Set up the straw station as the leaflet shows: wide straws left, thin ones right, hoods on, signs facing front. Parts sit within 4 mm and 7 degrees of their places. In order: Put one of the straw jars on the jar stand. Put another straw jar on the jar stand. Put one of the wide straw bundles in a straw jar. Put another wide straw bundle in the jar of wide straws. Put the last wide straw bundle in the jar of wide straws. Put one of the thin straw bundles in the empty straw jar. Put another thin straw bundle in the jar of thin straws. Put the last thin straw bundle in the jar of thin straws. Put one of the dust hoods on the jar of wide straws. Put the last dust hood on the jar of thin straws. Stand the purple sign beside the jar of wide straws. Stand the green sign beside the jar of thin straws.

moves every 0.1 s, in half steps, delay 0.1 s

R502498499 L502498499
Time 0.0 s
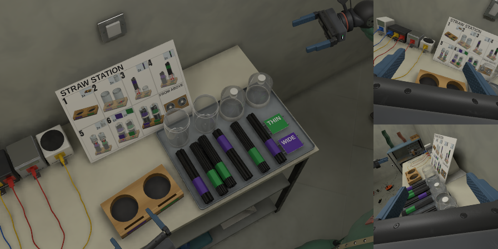C561 R584773479405519476477510597110e724851476 L455790332436512576576492565110e514774167

B499502499
B497509497
B494517494
B491526491
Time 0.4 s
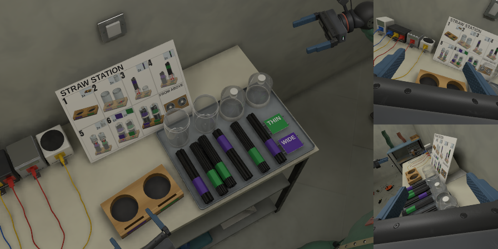C561 R585774477405519476478510597110e724851474 L454790332437512577576492564110e513774166

B488534488
B484543485
B482549483
B480556480
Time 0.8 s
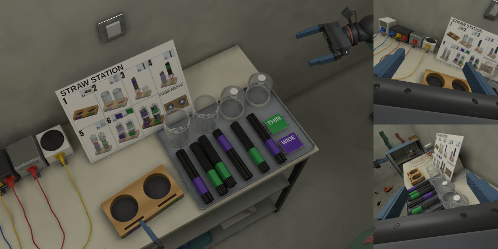C561 R585773464404519480482510598110e725851458 L450790323440512579579492561110e504774157

B479559479
B478563478
B478566477
B477568476
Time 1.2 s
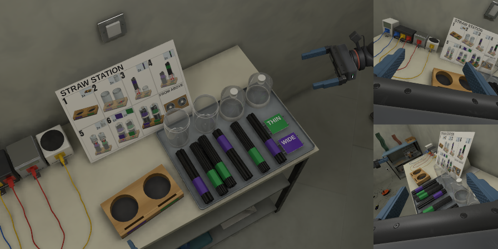C561 R586773442403519486488510599110e725851428 L442790310445512583582492556110e485774142

B476568476
B476568476
B478563478
B479560479
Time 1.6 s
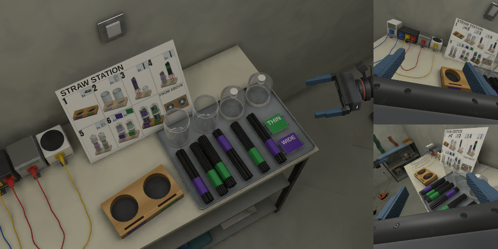C561 R584773415402519494496509599110e721851387 L430790295451512587586491550110e458774122

B480557480
B483550483
B485542485
B487535487
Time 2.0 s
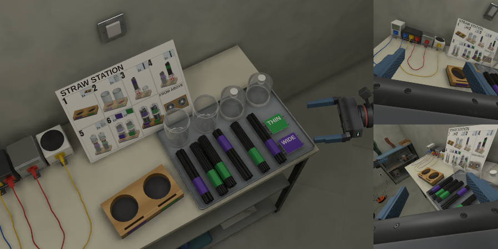C561 R582773397402520499501510600110e718851362 L422791285456512589589491545110e441775111

B490527491
B494519494
B497509497
hold
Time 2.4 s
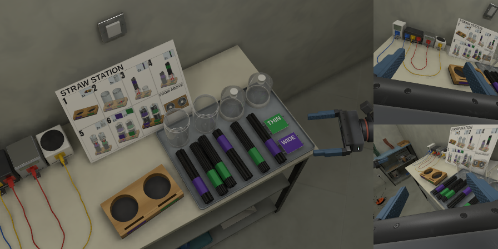C561 R580773390402520501503510599110e716851352 L418791281458512590590491543110e434775107

hold
hold
hold
hold
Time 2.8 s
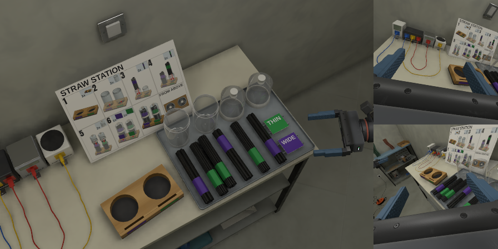C561 R581773391402519501503510599110e716851352 L419790282458512590590492543110e434774107

hold
hold
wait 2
R501498498
R497498500497500500500
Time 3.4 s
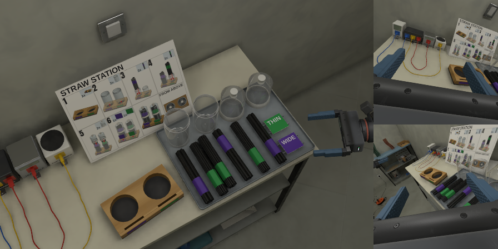C561 R581773390402519501503510599110e716851352 L419790282458512590590492543110e434774107

R493500502
R490502503496500499500e487502510
R489502504496500499500e484504510
R486502504493500499500e480502512
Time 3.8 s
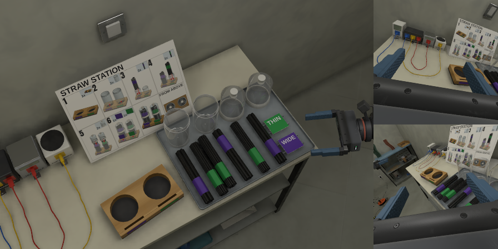C561 R579774391402520500503513599110e715851353 L419790282458512590590492543110e434774107

R483504505493498499500e480502512
R479506507491498498500e478502515
R475506508490500497500e475500518
R473506509488500498500e472500519
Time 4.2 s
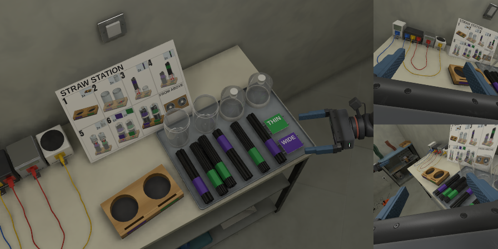C561 R574776393402521498502519598110e710851356 L419790282458512590590492543110e434774107

R469506506488498498500e471500520
R465508505487498497500e467500522
R461508507488500496500e463498524
R458510508487500494500
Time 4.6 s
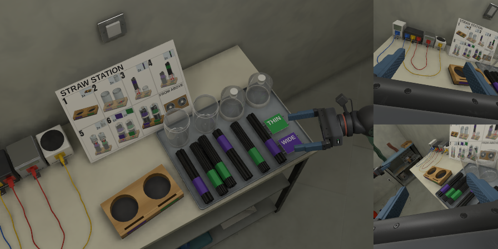C561 R567777395403523495502527596110e706851359 L419790282458512590590492543110e434774107

R457510506487498494500
R452510505484498495500
R448510504485498493500
R445510502485498493500
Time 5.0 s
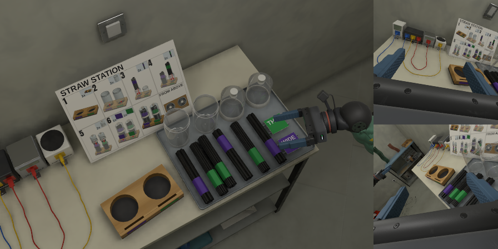C561 R557780396404526491502538593110e698850365 L419790282458512590590492543110e434774107

R442510502486500492500
R440512501485500490500e451482533
R437512498483500489500e451476533
R436512497486500489500e449476531
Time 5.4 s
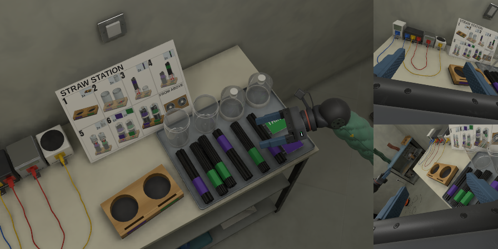C561 R542784397406532487505549587110e686846373 L419791282458512590590492543110e434774107

R434510496487500487500e444474532
R433512495486500486500e441472532
R431510493486502486500e441468532
R432510492488502486500e442466531
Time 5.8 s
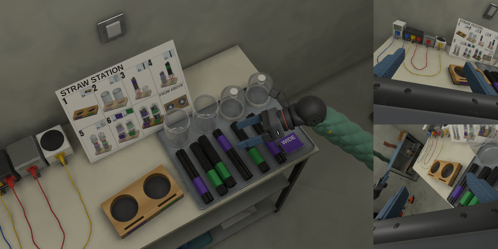C561 R527787396410540483510557581110e675839380 L419791282458512590590492543110e434774107

R433510490490502484500e443464529
R432512489489504481500e441458529
R435512492492506481500e442454528
R438512491494506482500e444452525
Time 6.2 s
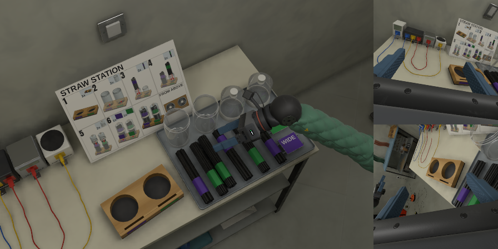C561 R514789395414548482518561577110e666833384 L419791282458512590590491543110e434774107

R438512491492506481500e443450523
R442512492493508479500e446442523
R444512493496510479500e445444520
R448510497498512480500e448444517
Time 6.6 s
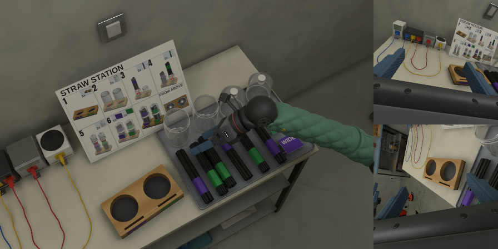C561 R499793393422561484533561572110e653818390 L419791282458512590590491543110e434774107

R451510497499512482500e449440516
R458510502499512482500e452440513
R461508504501514480500e453436511
R463506508502516481500e454430509
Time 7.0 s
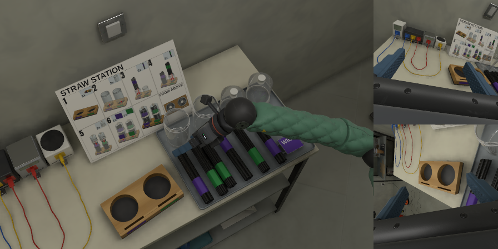C561 R490796393429570489545557569110e646808393 L419790282458512590590492543110e434774107

R468506511504516483500e457436506
R475502516505516484500e456436503
R478502518505518484500e460436502
R481500521507518485500e460434499
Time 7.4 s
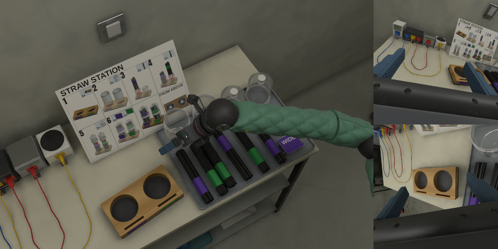C561 R482797397440580500562547563110e636790394 L419790282458512590590492543110e434774107

R486496524508518486500e461436497
R489492527508518486500e465436495
R492492529510520487500e467438494
R497490533510520487500e468438492
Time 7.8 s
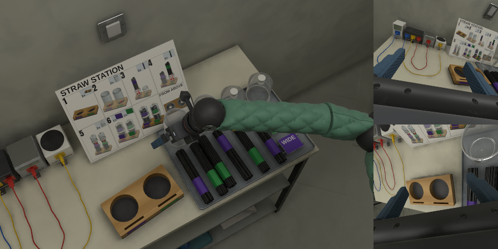C561 R479797401448585511573538557110e632780394 L419790282458512590590491543110e434774107

R501488534512520489500e469440491
R504486537513518490500e472448490
R507484539513518490500e473450489
R510484539513518490500e473454489
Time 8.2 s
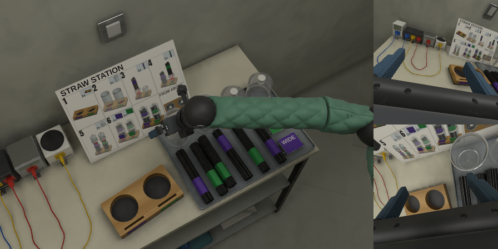C561 R479795410458587526584526548110e628764392 L419791282458512590590491543110e434774107

R511482537515516491500e476454488
R514482540516514490500e477454487
R517480539516514490500e477460487
R518480538516514492500e479466488
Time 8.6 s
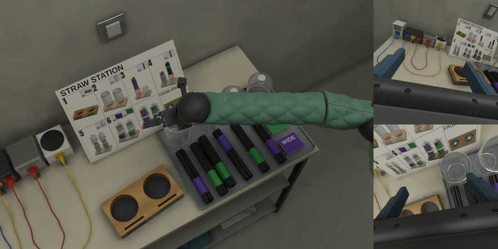C561 R481792418467586538590516541110e626756390 L419790282458512590590492543110e434774107

R518480535516514492500e480470489
R518480532513512493500e480474489
R518478529513510493500e480476489
R517482527512508494500e483482492
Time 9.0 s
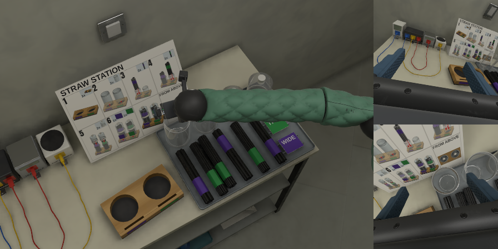C561 R484789425476583550594507534110e624748387 L419790282458512590590492543110e434774107

R515482522511506496500e482484493
R513486518508506496500
R510490513505504497500
R507490508504502498500
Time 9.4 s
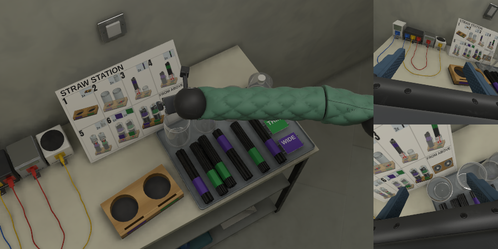C561 R487786429481580556595501530110e624743386 L419790282458512590590492543110e434774107

R505492504503502500500
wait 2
R504498498
R504498498500500500491
R503508500
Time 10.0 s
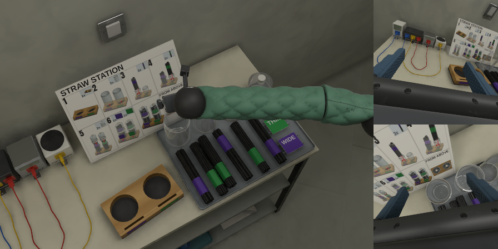C561 R487786430482580558596500529110e623743386 L419790282458512590590492543110e434774107

R500524500
R497550500
R494574498e478534508
R494586498e475538508
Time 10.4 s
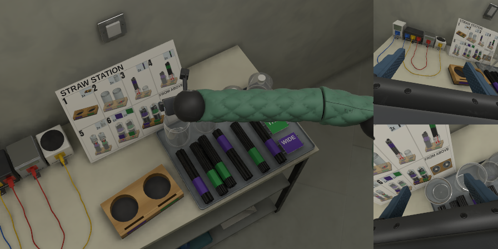C561 R486791430482580558596500529101e623745386 L419790282458512590590492543110e434774107

R494588498e475542508
R497582498
R498574499
R500558500
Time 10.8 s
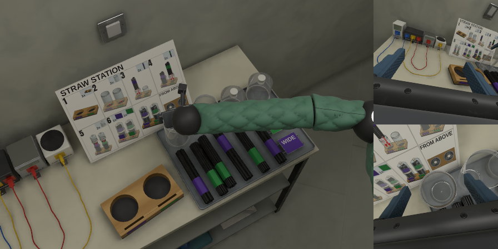C561 R485812430483580558596500529101e620754389 L419791282458512590590491543110e434774107

R501546498
R503526500
R504516498
R503506500
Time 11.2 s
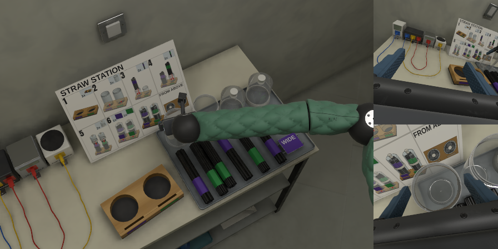C561 R484820430482580558596500529101e620758389 L419790282458512590590492543110e434774107

hold
hold
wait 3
R504494498
hold
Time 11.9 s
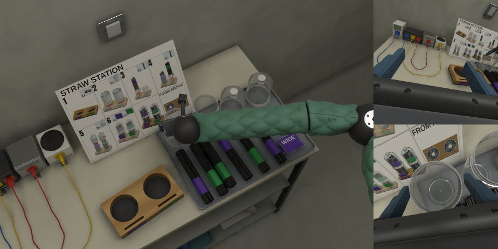C561 R484822430482580558596500529101e619759390 L419790282458512590590492543110e434774107

R504494498
hold
hold
R503498500500500500471
hold
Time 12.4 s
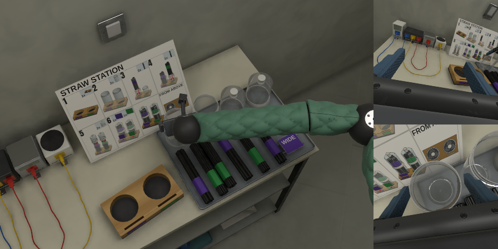C561 R485821430482580558596500529101e620758390 L419790282458512590590492543110e434774107

hold
hold
R501496498
R501488498
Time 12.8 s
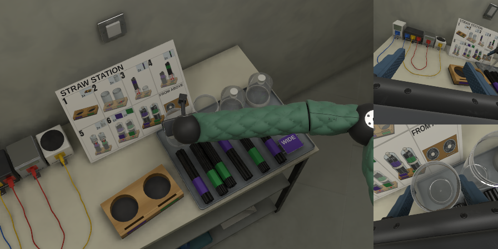C561 R485821430483580558596500529081e620758390 L419790282458512590590492543110e434774107

R503478500
R502458497e489482494
R499440492500498500500
R486432473498492499500
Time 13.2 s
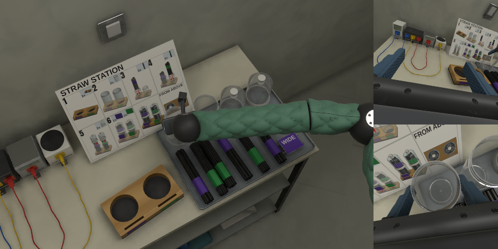C561 R485817430482580558596500529080e620756389 L419791282458512590590492543110e434774107

R472442452497484498500
R455458425497476498500
R442474403494468498500e459494490
R432484389496462499500e450496488
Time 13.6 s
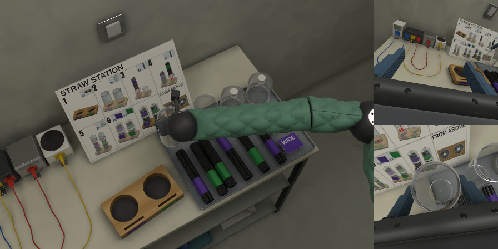C561 R478806420478581554592499539080e617751387 L419790282458512590590492543110e434774107

R429488384496460499500e448502489
R430494383497460500500e445508489
R432498387499462502500e443510488
R430506385500462503500e439516487
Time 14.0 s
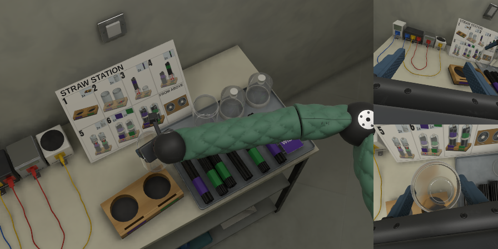C561 R461804394463583543575500566080e606749384 L419790282458512590590491543110e434774107

R432510384502462504500e437518486
R437512390502464504500e437522486
R444510404503468505500e443520485
R454506423503474505500e452518487
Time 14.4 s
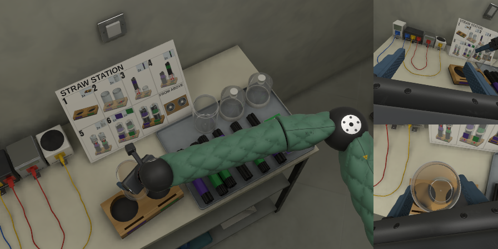C561 R448806373453582534558500581080e598751382 L419791282458512590590491543110e434774107

R470502448502482504500e462516490
R487500474500490503500e478514495
hold
hold
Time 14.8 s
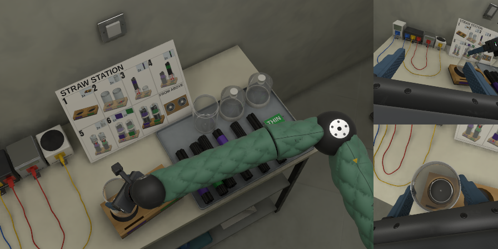C561 R441808361447580528546500589080e592753381 L419791282458512590590492543110e434774107

hold
R504500498
R504504498
R506514499
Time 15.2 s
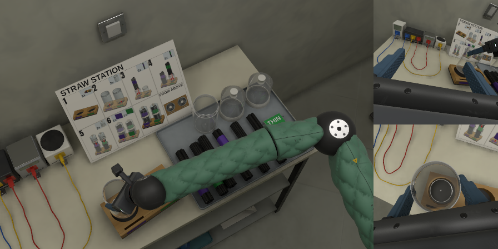C561 R441809361446580528546500589080e592753381 L419790282458512590590491543110e434774107

R506524499
R506530499
R503528500
R503524500
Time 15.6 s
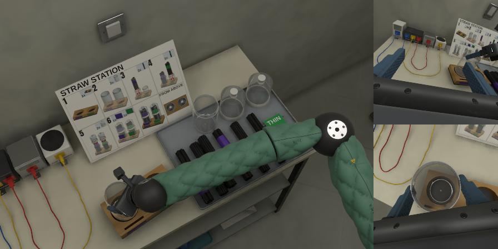C561 R441814361446580528546500589080e592756381 L419791282458512590590492543110e434774107

R503522500
R503514500
R504508498
R502502497
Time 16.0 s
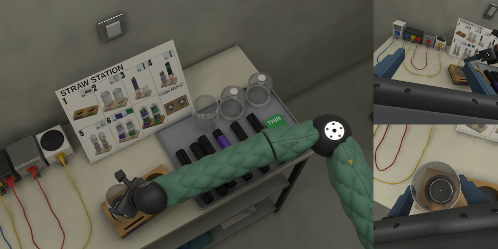C561 R441819361446580528546500589080e591758382 L419791282458512590590492543110e434774107

hold
hold
hold
R503496500500500500522
hold
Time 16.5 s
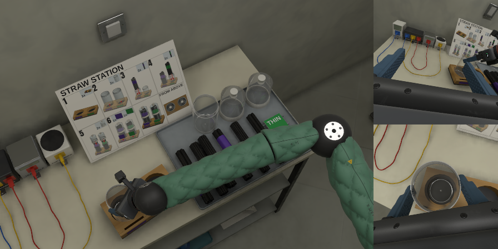C561 R441819361446580528546500589080e591759382 L419790282458512590590492543110e434774107

hold
hold
R503492500
R503484500
R504466501e492488494
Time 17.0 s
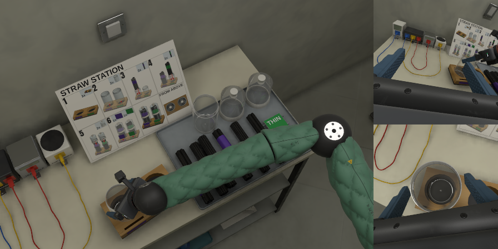C561 R441819361446580528546500589102e591759382 L419791282458512590590492543110e434774107

R504448501e493478492
R511440512500502500500e504476495
R524444527498506499500
R544458551498508499500
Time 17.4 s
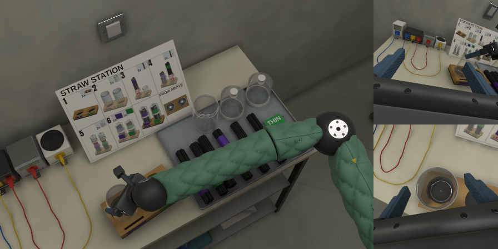C561 R442810362447580528546500589102e593753381 L419790282458512590590491543110e434774107

R564476577498512499500
R579490594500516500500e567506522
R585498601500516500500e572506522
R588498604498516499500e571510521
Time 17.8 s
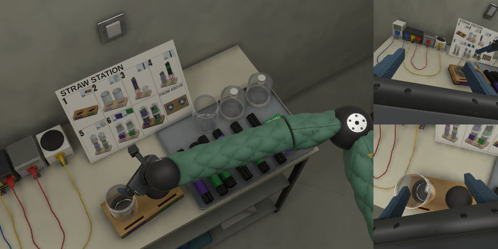C561 R454805376450580532554500584102e605752385 L419791282458512590590492543110e434774107

R587500606500518497500e567514518
R587502606501518498500e567514515
R587506606500518500500e568516514
R587506606500518500500e565518511
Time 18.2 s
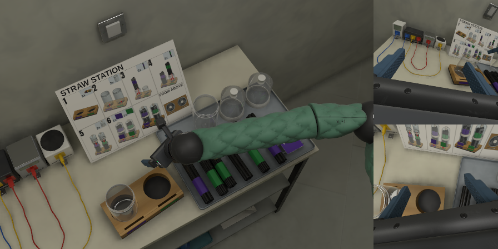C561 R474806401455581538565500576102e627754389 L419790282458512590590491543110e434774107

R588508604500518500500e559520509
R588508604500518500500e558520508
R587510606502518501500e556522507
R584510600503516500500e547520505
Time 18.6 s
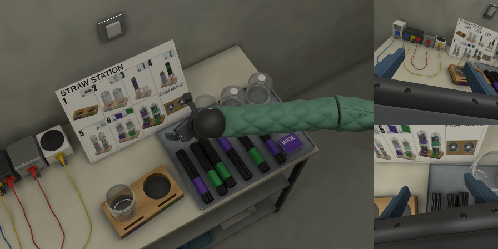C561 R490808421460581543573500568102e639756391 L419790282458512590590492543110e434774107

R577508590503516500500e539518503
R562504573502512501500e530512501
R544504551502508501500e517512501
R524500527500504500500
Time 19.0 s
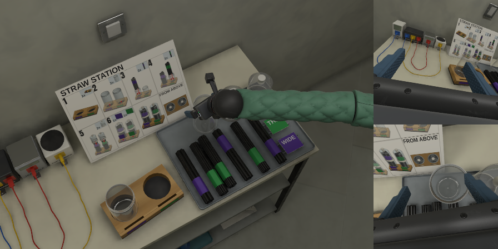C561 R507810441464580548580500560102e651759391 L419790282458512590590492543110e434774106

hold
R506496502500502500500
hold
R503496500
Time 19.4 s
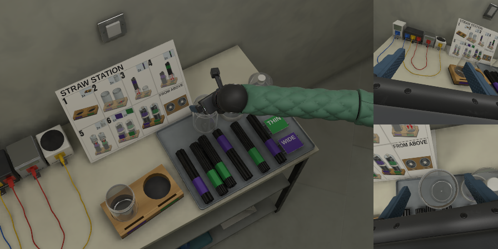C561 R509810443465580549581500558102e652760391 L419790282458512590590491543110e434774106

R503502500
R503508500
R503518500
R503528500
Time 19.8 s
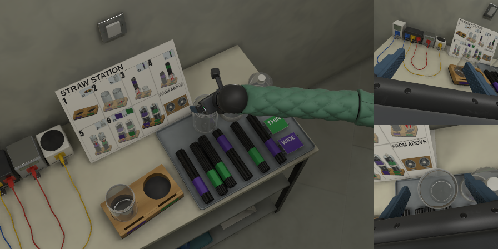C561 R509811443466580549582500558102e652760391 L419790282458512590590492543110e434774107

R503536500
R503536500
R503528500
R503516500
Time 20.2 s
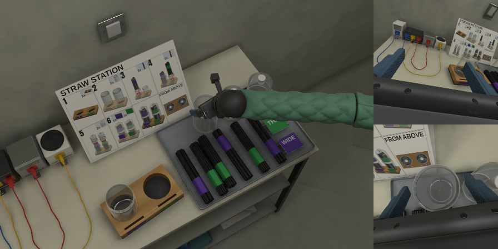C561 R509819444466580549581499558102e652763392 L419790282458512590590492543110e434774107

R501508498
hold
hold
hold
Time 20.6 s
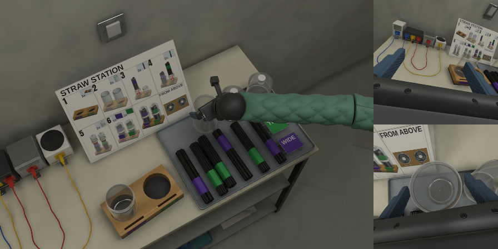C561 R509821443466580549581500558102e652765392 L419790282458512590590492543110e434774106

R503496500500500500470
hold
hold
hold
hold
